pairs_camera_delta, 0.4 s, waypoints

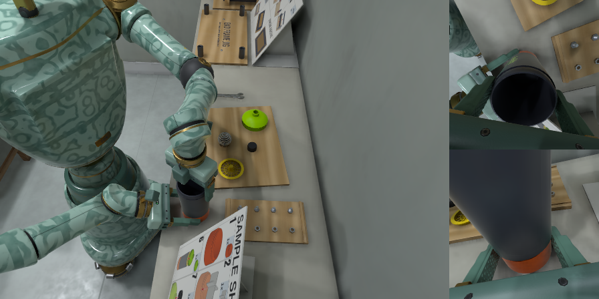R -83 160 838, 91 14 39, 13 79 -60, 69. L -75 89 748, -2 61 79, 81 47 -34, 82. Base. Camera 781, 2 -62 -79

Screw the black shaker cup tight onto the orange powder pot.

R: position x=-1 y=+1 z=+3 rotation rx=-0.1 ry=-0.6 rz=+0.0 grip=-10 | L: position x=+2 y=+1 z=+0 rotation rx=-0.4 ry=+0.5 rz=-1.0 grip=+13
